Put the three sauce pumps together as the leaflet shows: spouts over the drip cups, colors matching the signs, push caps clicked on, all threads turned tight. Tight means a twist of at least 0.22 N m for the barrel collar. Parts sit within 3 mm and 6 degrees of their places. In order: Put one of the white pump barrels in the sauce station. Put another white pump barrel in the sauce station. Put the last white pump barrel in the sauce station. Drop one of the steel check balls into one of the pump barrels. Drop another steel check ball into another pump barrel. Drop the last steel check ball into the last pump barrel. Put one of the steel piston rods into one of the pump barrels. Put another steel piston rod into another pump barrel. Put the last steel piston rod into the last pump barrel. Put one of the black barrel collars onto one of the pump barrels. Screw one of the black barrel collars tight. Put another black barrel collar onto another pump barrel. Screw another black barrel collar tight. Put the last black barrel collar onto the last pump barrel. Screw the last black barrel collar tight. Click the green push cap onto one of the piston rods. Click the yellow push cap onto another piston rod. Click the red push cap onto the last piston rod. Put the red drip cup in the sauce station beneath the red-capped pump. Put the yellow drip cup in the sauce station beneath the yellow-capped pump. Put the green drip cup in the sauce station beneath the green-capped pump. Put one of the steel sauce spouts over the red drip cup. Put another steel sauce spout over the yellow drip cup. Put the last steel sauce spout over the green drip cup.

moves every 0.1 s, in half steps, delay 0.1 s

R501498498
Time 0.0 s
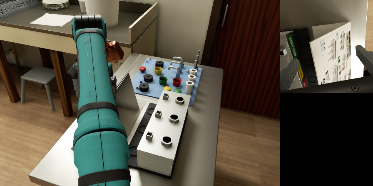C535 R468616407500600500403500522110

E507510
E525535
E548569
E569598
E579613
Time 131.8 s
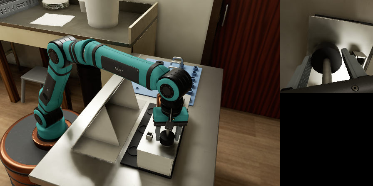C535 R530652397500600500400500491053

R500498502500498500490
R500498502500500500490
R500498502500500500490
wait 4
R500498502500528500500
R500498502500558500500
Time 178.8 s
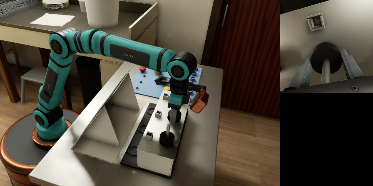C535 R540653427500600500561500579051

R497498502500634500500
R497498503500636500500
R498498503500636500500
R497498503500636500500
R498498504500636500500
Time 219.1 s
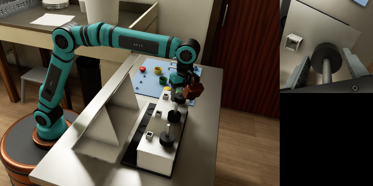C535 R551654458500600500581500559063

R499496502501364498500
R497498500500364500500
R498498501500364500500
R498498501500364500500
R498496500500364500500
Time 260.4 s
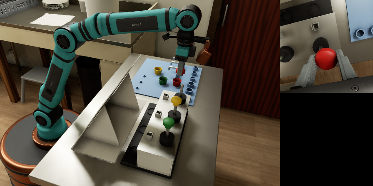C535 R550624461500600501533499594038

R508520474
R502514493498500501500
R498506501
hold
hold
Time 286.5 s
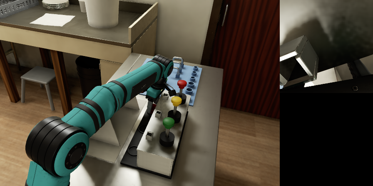C535 R521671468488599507452500412065

R468434472516488532500
R470418469516486534500
R476396470515486533500
R481374474511486523500
R485362478506488513500
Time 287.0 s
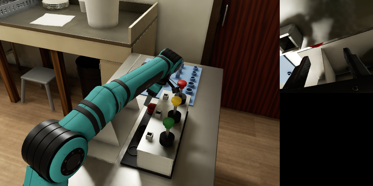C535 R516656463468593515459500409065

R480360480501490502500
R468362481498494496500
R451368479497496493500
R432376475497496493500
R414390471495496493500
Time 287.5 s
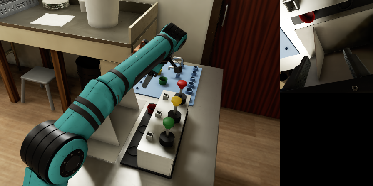C535 R510627458466593513464501407065

R397406471495496493500
R384424470497496492500
R373444474497496491500
R366460476497496491500
R361472479497498491500
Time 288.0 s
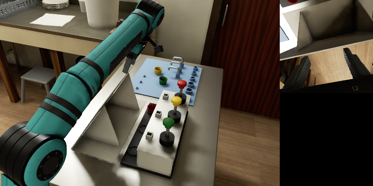C535 R485610452472596510467500405065

R359480479497498491500
R361484478497498491500
R360488480497496491500
R361490481497496491500
R361492481497496491500
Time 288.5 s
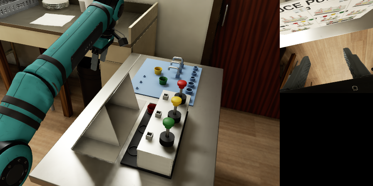C535 R455607449480598506469500405065

R361490480497496490500
R361490479497496490500
R362490480497496490500
R363490481497498489500
R365490482497498489500
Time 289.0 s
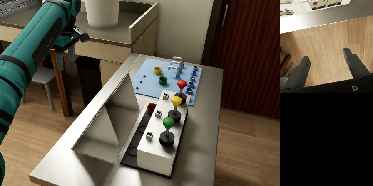C535 R428606445487599504472500404065

R382490483497498490500
R410494485498496494500
R443496490499498496500
R471496494
hold
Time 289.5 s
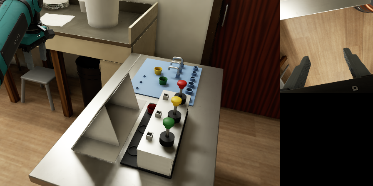C535 R407605443494600502473500404065

hold
hold
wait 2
R503498497
R505498496
hold
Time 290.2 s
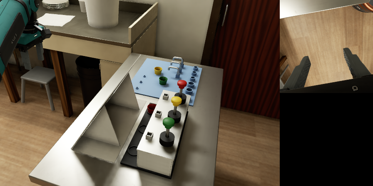C535 R407605443493600502473500404065

hold
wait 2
B500502498
B499505493
B497509487
B496513481
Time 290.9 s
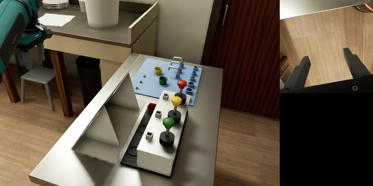C535 R409605443493600502471500404065

B496517476
B495520471
B494524465
B494528460
B493532455
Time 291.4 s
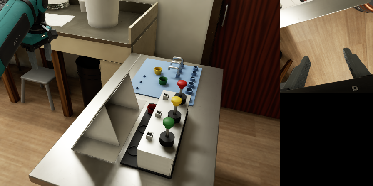C535 R416604443493600503462500408065

B492535450
B491538445
B491541441
B491544437
B490547433
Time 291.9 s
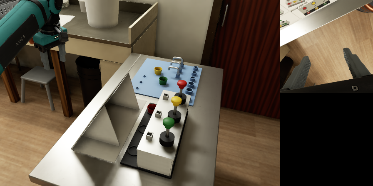C535 R429604442494600504444500417065

B490550430
B490552427
B489554424
R500498497 B489555421
B489557419
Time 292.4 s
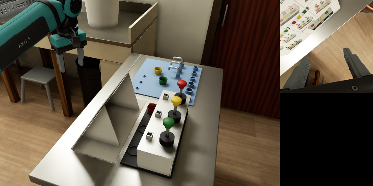C535 R445605436495600505424500436065

B489558417
B489559415
B489560414
B488561414
B488561413
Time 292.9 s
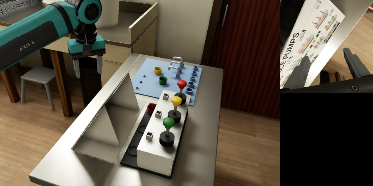C535 R463605424497600506407500463065

B488561413
B489561414
B489560415
B489559416
B489558417
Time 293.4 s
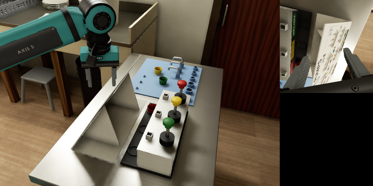C535 R475605407499600507400500494065

B489557419
B489556421
B489554424
B490551427
B490549430
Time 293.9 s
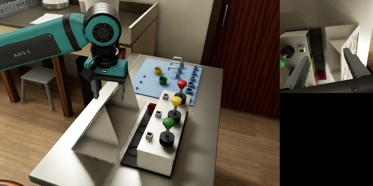C535 R481605387502600507404500526065

B490547433
B490544437
B491541441
B492538446
B493534450
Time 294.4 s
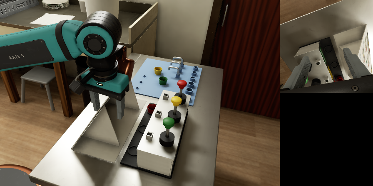C535 R482605373503600506411500546065

B493531455
B493528460
B494524466
B495520471
B496517476
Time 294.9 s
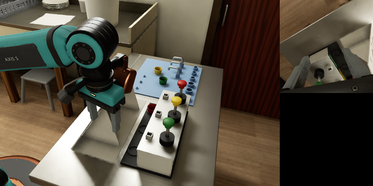C535 R480605363504600506419500559065

B497513481
B498509487
B499505493
hold
hold
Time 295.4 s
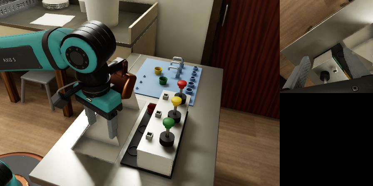C535 R480605359504600506423500563065

hold
R503500516
R509506536
R521512570500498500500
R531518598
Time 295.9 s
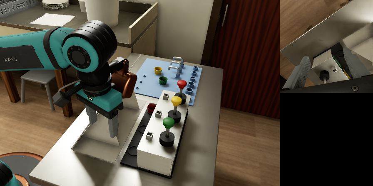C535 R481606364504600505422500563065

R540522619500496500500
R543524627
R542526630500496500500
R543526632
R544524631500496500500
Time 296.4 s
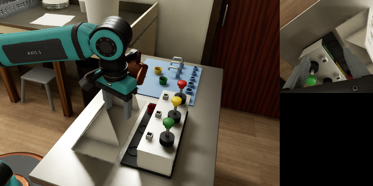C535 R490611388503600505421500561065

R545524633
R546526631500496500500
R545526632
R544524632502496499500
R543524632
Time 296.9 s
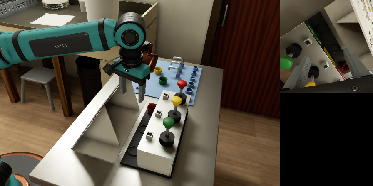C535 R500617416503600504420500560065

R544524631500496500500
R544524631
R546524632500496500500
R544524633
R545524632502496499500
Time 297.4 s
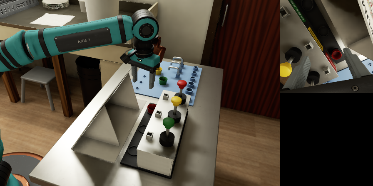C535 R511623447502600503418500557065

R544524633500496500500
R542524631500496500500
R541526632500496500500
R541526632500496500500
R540526632500496500500
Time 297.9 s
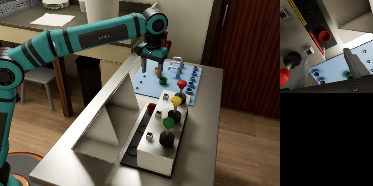C535 R520629475502600503416500555065

R536528632500494500500
R531532632
R525536633502494499500
R522540633502494499500
R518544632502492499500
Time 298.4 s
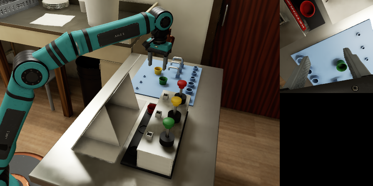C535 R527635500502600503415500552065

R515546633500492500500
R512548632500492500500
R513550633500492500500
R513550630502492499500
R513552629502492499500
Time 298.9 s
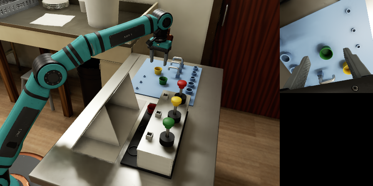C535 R531647531502600502411501546065

R513554629502494499500
R511558627503494501500
R512566619501492502500
R512572607
R509566580500494500500
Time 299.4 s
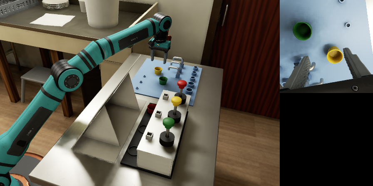C535 R535660557501600503409500542065

R504554551
R501530522
hold
hold
hold
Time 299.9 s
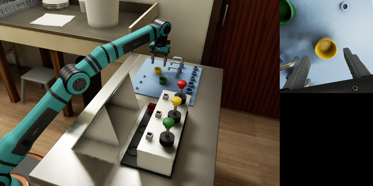C535 R536668564501600503408500540065

hold
R495516498
R495534498
R497546497
R497544499
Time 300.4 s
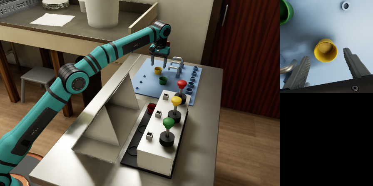C535 R536674564501600503408500540065

R497530499
hold
hold
R497498499499500498479
hold
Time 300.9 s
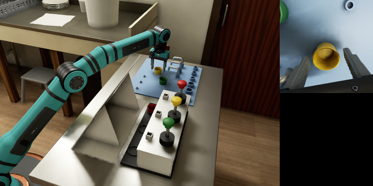C535 R536677564501600503408500540063

hold
hold
R496494502
R496478500500500500494
R491460495
R473434475
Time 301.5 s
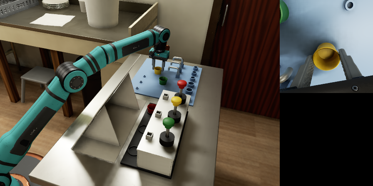C535 R536676564502600503408500540048

R451416454
R429408433502500499500
R414412420
R407424414502502499500
R403432409
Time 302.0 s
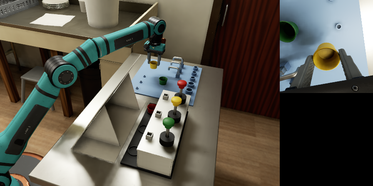C535 R524659552502600504408500540048

R402436408
R401438406
R401440406
R401442407500502500500
R401446407
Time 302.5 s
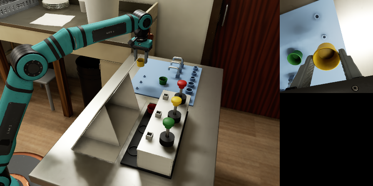C535 R504647532502600504409500541048

R402448404
R403452399500502500500
R407456393500504500500
R414464386
R423472379498504501500
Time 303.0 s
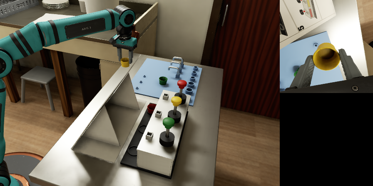C535 R484637511503600505410500543048

R432482373498504501500
R436486369498506501500
R439492367
R441494366498506501500
R442498366498506501500
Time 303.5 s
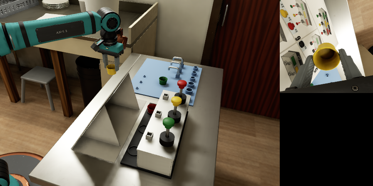C535 R470634484502600504411500546048

R443500365498506501500
R443502365500506500500
R442504365500506500500
R441506366497506499500
R443508367497506499500
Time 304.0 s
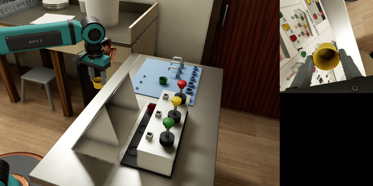C535 R457635452502600505414500550048

R442508367497508499500
R442508367498508501500
R440508366498508501500
R439510366498506501500
R440510370497506499500
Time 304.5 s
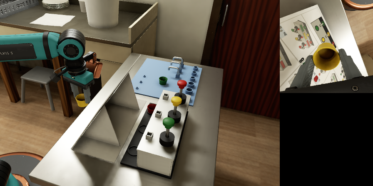C535 R446637427502600504416499554048

R444510374496506501500
R454508398496506501500
R467506426
R480502458
R492500481498502501500
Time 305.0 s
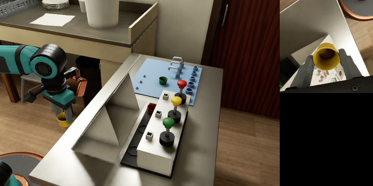C535 R437640405502600503418500558048

hold
R500498500
hold
hold
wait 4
B500499501
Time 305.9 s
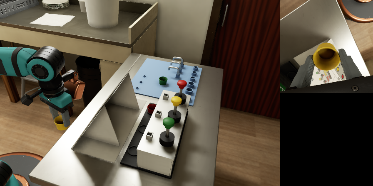C535 R436640403502600503419500558048

B501497505
R498498501 B502493510
B503489516
B504485522
B505482528
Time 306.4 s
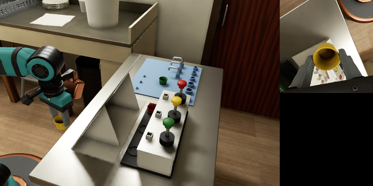C535 R435640405502600503415500553048

B507478533
B508475538
B509471543
B510468548
B511465552
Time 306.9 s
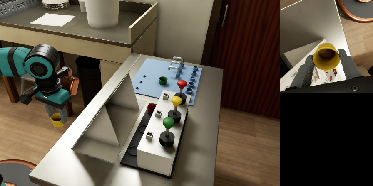C535 R430640408501600503408500539048

B512462557
B513460561
B515457565
B516455569
B516452573
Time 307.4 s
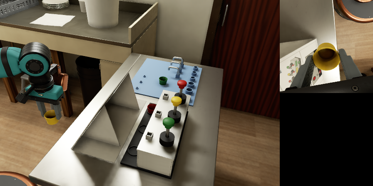C535 R424640411500600503402500519048

B517451575
B518449578
R500498500 B518447580
B518446582
B519445584
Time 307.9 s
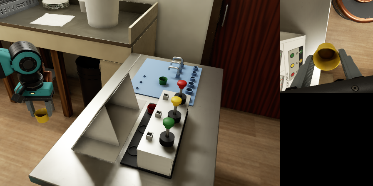C535 R414640412500600503401500489048

B520444585
B520443586
B520443587
B520444587
B520444586
